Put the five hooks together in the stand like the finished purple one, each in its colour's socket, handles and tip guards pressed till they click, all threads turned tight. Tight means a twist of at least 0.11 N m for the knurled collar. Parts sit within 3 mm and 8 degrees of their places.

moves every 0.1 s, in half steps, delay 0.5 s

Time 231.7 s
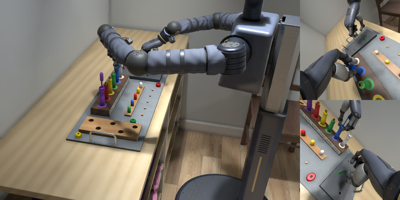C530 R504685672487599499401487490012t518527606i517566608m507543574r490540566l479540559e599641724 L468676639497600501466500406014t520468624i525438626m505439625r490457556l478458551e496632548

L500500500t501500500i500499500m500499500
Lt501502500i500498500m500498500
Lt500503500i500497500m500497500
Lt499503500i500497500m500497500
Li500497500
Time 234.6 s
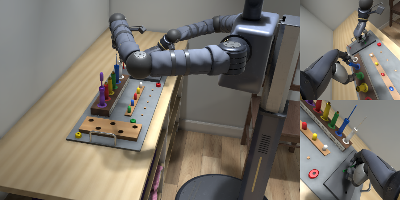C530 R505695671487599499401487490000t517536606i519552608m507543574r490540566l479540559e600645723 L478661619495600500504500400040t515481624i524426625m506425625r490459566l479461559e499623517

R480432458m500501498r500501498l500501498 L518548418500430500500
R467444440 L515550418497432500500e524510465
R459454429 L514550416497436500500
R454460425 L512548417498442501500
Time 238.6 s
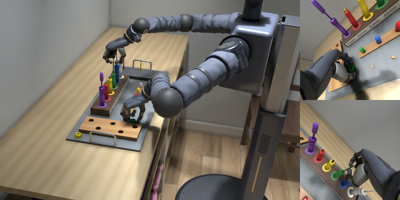C530 R464667625487599499401487492008t517529606i519560608m507544568r490541561l479541554e550633686 L492704565499600495599500489024t515473624i524434625m506435625r490459566l479461559e520636486

R562524586499498498500l500500502 L500480500t500495499i500500499m500503499
R559532586m499500501r500499501 L500460503500498500500t501491498i499500499m500504498r500500498l500499498
R553540585502498499500 L494444516500488500500t501492499m500503499r500500497l501500497
R546546585l501499501 L488434535500478500500t501494499i499502500l501500497e457490546
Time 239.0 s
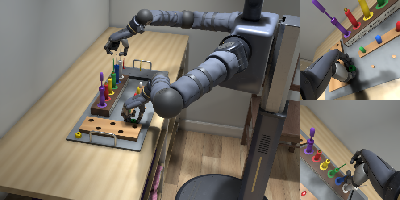C530 R470658633487599499401487492013t517527606i518566608m507544573r490541564l478540556e556631696 L492704565499600495599500489020t515473624i524439625m506437625r490459566l479461559e520636486

R537554586 L479434557500466500500t500494499i500503499m500504499r500500497l501500498
R531558588499498498500 L471436573499454498500t500493499i500504499r500500497l500500498
R525556590 L468440579499444498500t500492498m499505498l500500498e424490634
R523552590 L468442579500440500500t500490497i499504499m499505498r500500497l500499498e434462631
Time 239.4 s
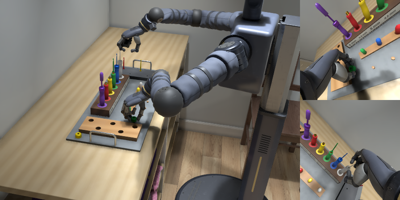C530 R483664652487599499401487491013t517527606i518566608m506544574r490540566l478540559e573635712 L491698565499600495600500491018t515472624i524439625m506438625r490459565l478461558e519634487

R518544573 L468442579498438501500t500489497m500506498l501499498e448436633
R514536554e521504505 L467442578497436500500i499505499m500506498r500499497l500499498e464412632
R507520527e518506504 L464440577500434500500l500499498e482400629
R501506509 L464442577500434500500t500490498e499406626
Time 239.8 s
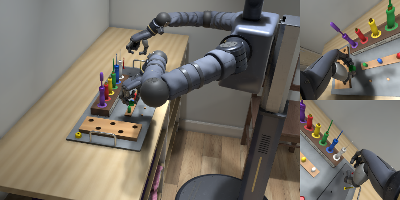C530 R491676671488599499401488490013t517527606i518566608m506544574r490540566l479539559e590639721 L487683579502600495598499520018t515471624i524439625m507438625r490460561l479461555e503633509

L463442576500436500500r499499498l500499499e513420621
L462442574500440500500e526430619
L464446573501446502500e537442616
L466450569501454502500e545456618
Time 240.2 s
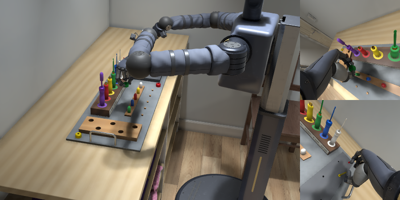C530 R495685686488599499401488490013t517527606i518566608m506544574r490540566l479539559e598640724 L479671596504600496577500563017t515471624i524439625m506438625r490459558l479460553e495615538

L469460559500464500500e551474609
L472470547501474502500e547494599
L482482530501484502500e535504563
L493492510501494502500e515500524
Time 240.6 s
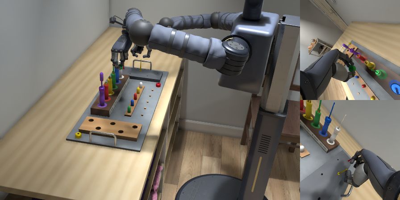C530 R495685686488599499401488490013t517527606i518566608m506544574r490540566l479539559e598641723 L471658613506600497540500592017t515471624i524440625m506438625r490458556l478458551e501599565

Lt500492498i499503499m500504498r500499499
Lt500493498i500502499r500499500
hold
hold
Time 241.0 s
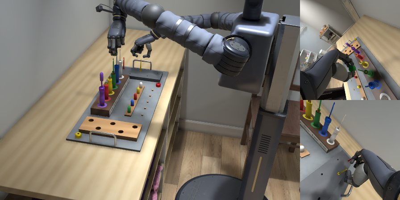C530 R495685686488599499401488490013t517527606i518566608m506544574r490540566l479539559e598641723 L465650626506600499515500599017t515471624i524440625m506438625r490458556l478458551e511597585

L498516497500500497500m500504499
L497530492
L497524492500502497500e489518491
L499510496e491512494
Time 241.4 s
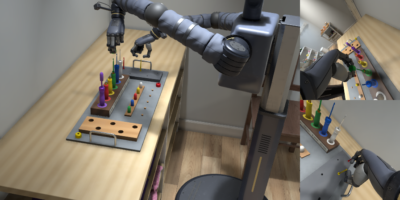C530 R495685686488599499401488490013t517527606i518566608m506544574r490540566l479539559e598640723 L465650626505600499514500599017t515471624i524439625m506438625r490457556l478458551e511597585

L502510499500504500500e491510494
L501518502e494512495
L500528500500502500500e492520496
L500534500500504500500e490524493
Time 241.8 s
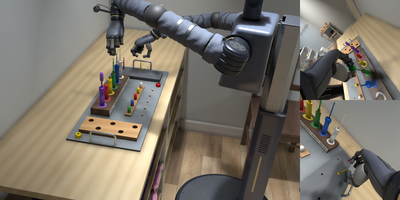C530 R495685686488599499401488490013t517527606i518566608m506544574r490540566l479539559e598641723 L465654625507600499515500599017t515471624i524439625m506438625r490457556l478458551e509599584

L500542500500504500500e489532491
L500546500500504500500e488540494
L502544499e490538493
L502536499e492532499
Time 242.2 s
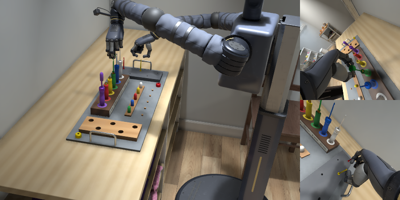C530 R495685686488599499401488490013t517527606i518566608m506544574r490540566l479539559e598641723 L465657625507600499517500599017t515471624i524439625m506438625r490457556l478458551e508602583

L500528500
L500520500
L500516500
L500512500500502500500
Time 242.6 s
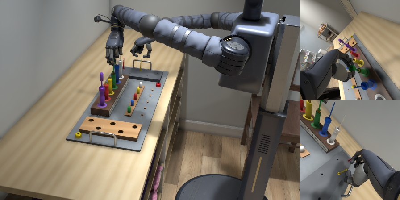C530 R495685686488599499401488490013t517527606i518566608m506544574r490540566l479539559e598641723 L465668625507600499520500598017t515471624i524439625m506438625r490457556l478458551e505610581

L503508500500516500500
L504506499500534500500t501492498i499503499m500505498e490480475
L503504498500564500500t501491498i499504499m500506498
L503498498500590500500t500494498i499503499m499505498
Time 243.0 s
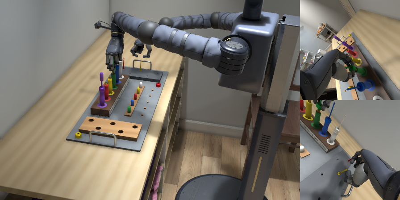C530 R495685686488599499401488490013t517527606i518566608m506544574r490540566l479539559e598640723 L464672625507600499520500598017t515471624i524439625m506438625r490457556l478458551e505614581

L502498496500600500500
L502498496502602499500t498492498
L500498497502604499500t498490498i499504499
L500500497500604500500t498489498m500505498e488480408
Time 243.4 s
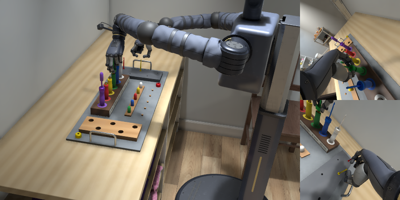C530 R495685686488599499401488490013t517527606i518566608m506544574r490540566l479539559e598641723 L465674625507600497538500593017t516471624i524439625m507438625r490457556l478458551e502610576

L499498496500604500500
L498500497500602500500t498490497e497494406
L498500497502602499500i499505498
L497500495502602499500
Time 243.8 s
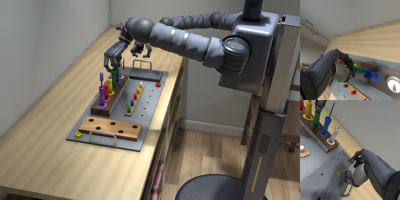C530 R495685686488599499401488490013t517527606i518566608m506544574r490540566l479539559e598641723 L465674624503600494591499541017t516471624i524439625m506439625r490457556l478458551e498605558

L495500496503590500500e504510440
L495498496503576500500
L494498499500572500500
L496500498500570500500t496491498i500505499
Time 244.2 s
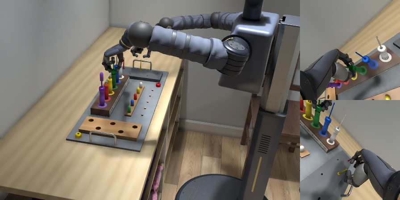C530 R495685686488599499401488490013t517527606i518566608m506544574r490540566l479539559e598641723 L465674624498600492593499464017t516471624i523439625m506439625r490457556l478458551e497603539

L497500500502568499500
L500498500502562499500e495560494
L499498498502536499500
L497500500502512499500t499491497i499502499
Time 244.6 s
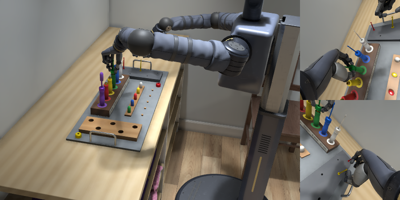C530 R495685686488599499401488490013t517527606i518566608m506544574r490540566l479539559e598641723 L465674624493600496545499411017t516471624i523439625m506439625r490457556l478458551e497606529

Lt499493498m500504498
Lt499492498m500505498
L499500498499496498500t499495499i500502500m500503499
L501500502501482494500t500499500i500501500m500501500
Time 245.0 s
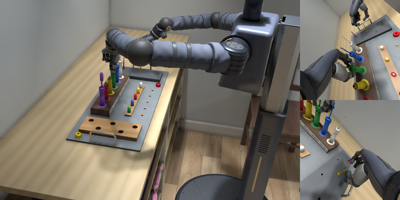C530 R495685686488599499401488490013t517527606i518566608m506544574r490540566l479539559e598641724 L465674624492600499507500400017t514471624i524440625m506439625r490457556l478458551e497616527

L505502504501466492500t500501500i500499500m500499500
L505502504501448494500t500502500i500497500m500498500
L504502502499436498500t501503500i500496500m500497500
L504500502499432498500e501472512
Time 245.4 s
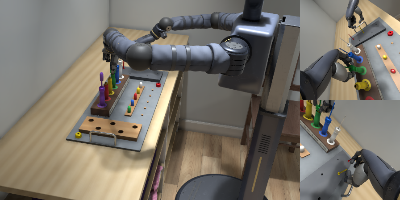C530 R495685686488599499401488490013t517527606i518566608m506544574r490540566l479539559e598641724 L465674624492600500505500400017t514471624i523439625m506438625r490457556l478458551e497616528

L502500503500426500500t500501500
L500500503500420500500
L498498504500412500500t500499500m500501499
L498498504500402500500
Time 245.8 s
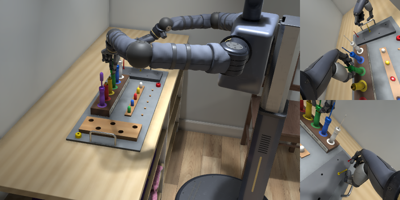C530 R495685686488599499401488490013t517527606i518566608m506544574r490540566l479539559e598641724 L466674625497600499535500406022t514473624i524437625m506436626r490457556l478458551e497611528

L498500504498396501500e498492590
L497500502498392501500
L497500502500392500500m500502500e508506600
L498502501499392498500m500501500
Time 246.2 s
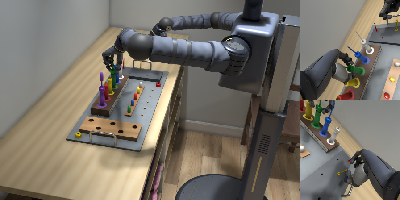C530 R495685686488599499401488490013t517527606i518566608m506544574r490540566l479539559e598641723 L466675625498600497580499440025t514475624i524435625m506433626r490457556l478458551e496608535

L499500498499392498500
L499502498499392498500e523528590
L502502499499392498500
L503500498499394498500e532528583
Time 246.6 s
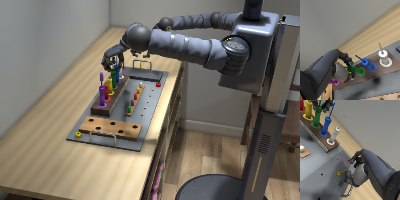C530 R495685686488599499401488490013t517527606i518566608m506544574r490540566l479539559e598640723 L465674626500600497597500524024t514474624i524435625m506434625r490457556l478458551e497608555

L506500498500414500500
L503498498500456500500
hold
L499500498
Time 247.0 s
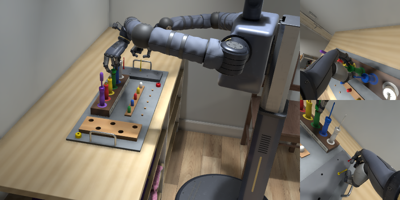C530 R495685686488599499401488490013t517527606i518566608m506544574r490540566l479539559e598640723 L464674626503600498557500582024t514474624i524435625m506434625r490457556l478458551e501614574

Li500499500m500499500r500501502l500501501
Li500498500m500498500r500501504l500502504
Lt501494500i500504500m500505500r500502509l501502508
L502500499500504500500i500504500m500505500
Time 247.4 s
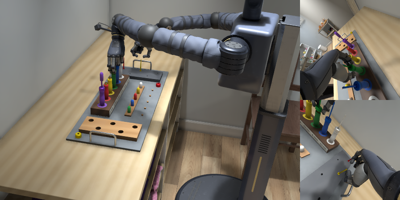C530 R495685686488599499401488490013t517527606i518566608m506544574r490540566l479539559e598641723 L465674625504600500510500599024t514474624i524435625m506434625r490457556l478458551e505617582

L502500499500510500500t500494500r500501505
L503500498500516500500t500497499i499500500m500501499
L503500498501536502500t500491497i499503499m500503498r500500499l500500499
L503500498501572502500t501485495i499506498m500506497r500500497l500500497e476468446
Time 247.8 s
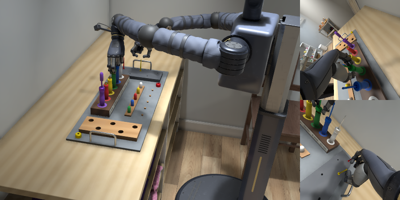C530 R495685686488599499401488490013t517527606i518566608m506544574r490540566l479539559e598641723 L465674626504600500511500599025t514474624i524434625m506434625r490459559l478460554e505617582

L502500496500600500500t500484495i499507498l501500497
L501498494500612500500i499508498m500507498r500500497e475460414
L499500496500614500500r500500497l501499498
L498500497500614500500l500500498e484474403
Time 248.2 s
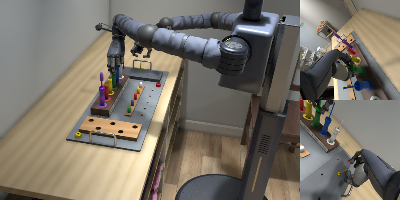C530 R495685686488599499401488490013t517527606i518566608m506544574r490540566l479539559e598641723 L465674625504600499521500598019t516471625i523436625m506437625r490460566l479461559e503615578

L499500498502614499500r500500497l500500498
L499500498502616499500l500500498e494494396
L496500498502612499500r500499497l500499498
L497500500500600500500e504502423
